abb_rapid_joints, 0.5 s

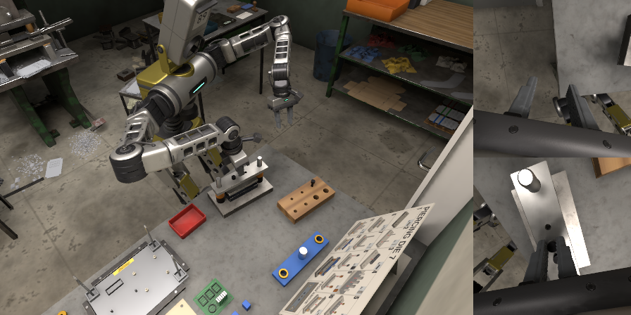R joints 117 56 -110 123 -78 74 8, 379 -180 137, 10 14 -98, 83 -56 0, 14. L joints 113 43 -106 117 -84 71 38, 423 117 143, 21 -14 -97, -57 -82 -1, 43. Torso joints 387. Base. Camera 721 -782 935, -35 59 -73, 88 47 -3
T_ROB_R: MoveAbsJ [117.0,56.2,-110.2,123.4,-77.8,74.4,8.2], vmax, fine, tool0;
T_ROB_R: g_MoveTo 13.6;
T_ROB_L: MoveAbsJ [113.1,42.7,-106.0,116.5,-84.0,71.2,37.7], vmax, fine, tool0;
T_ROB_L: g_MoveTo 42.8;
Set_torso [386.6];
Set_base [0.0,0.0,0.0];

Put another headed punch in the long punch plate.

T_ROB_R: MoveAbsJ [117.4,56.0,-112.2,123.7,-78.5,72.8,8.4], vmax, fine, tool0;
T_ROB_R: g_MoveTo 6.6;
T_ROB_L: MoveAbsJ [113.1,42.7,-106.0,116.5,-84.1,71.2,37.7], vmax, fine, tool0;
